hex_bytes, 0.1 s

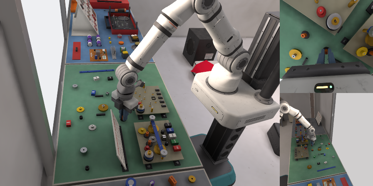R 1 702 688, 1 100 0, 76 0 -66, 10. Base. Camera 730, 7 63 77, 99 -10 0

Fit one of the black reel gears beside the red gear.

86B7FF75E800800800FFF800800800
